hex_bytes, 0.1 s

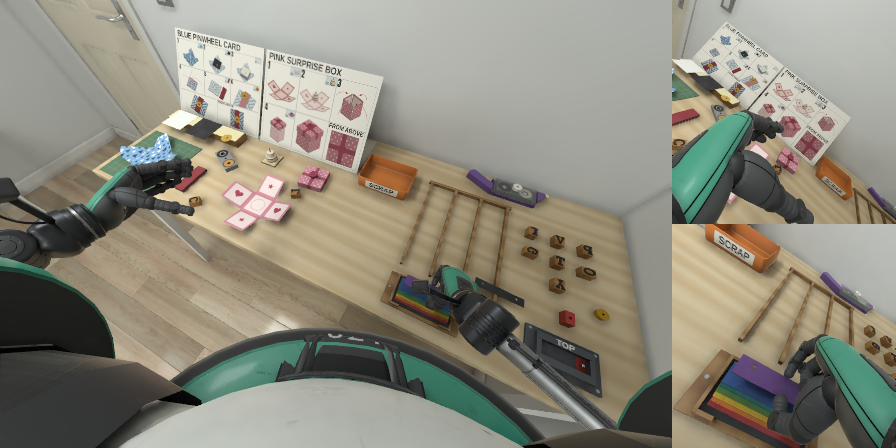R 227 571 182, -15 99 7, 45 1 90, 13, tips 18 28 107, 17 65 108, 6 45 62, -10 42 56, -22 41 51. L -279 333 303, 88 34 33, 33 4 -94, 96, tips 15 12 123, 21 -106 124, 4 -106 125, -13 -107 122, -28 -104 102. Base. Camera 618, 0 84 55, 100 0 0

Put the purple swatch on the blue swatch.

8047FF815800800800FFF800800800800800800800800800800800800800800800800800800800800800000800800800800800800800800800800800800800800800800800800
